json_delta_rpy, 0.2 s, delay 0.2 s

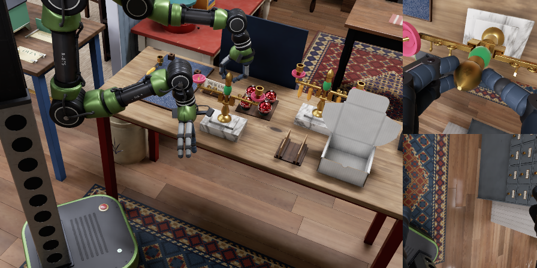R 343 -413 286, -17 -61 -77, -51 -62 60, 126, tips 0 -75 146, 12 74 147, -12 74 147. L 664 -69 262, -22 21 -95, 68 -67 -30, 24, tips 0 21 144, 12 -20 146, -12 -20 146. Base. Camera -79 -1304 1221, 34 67 -66, 91 -42 5

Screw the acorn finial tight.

{"left": {"position": {"x": -0.9, "y": 0.5, "z": -0.7}, "rotation": {"roll": 0.1, "pitch": 0.3, "yaw": -25.3}, "grip": 0.06, "thumb": {"thumb_x": 0.0, "thumb_y": -1.6, "thumb_z": -0.8}, "index": {"index_x": 0.0, "index_y": 2.1, "index_z": 0.1}, "middle": {"middle_x": 0.0, "middle_y": 1.6, "middle_z": -0.4}}}
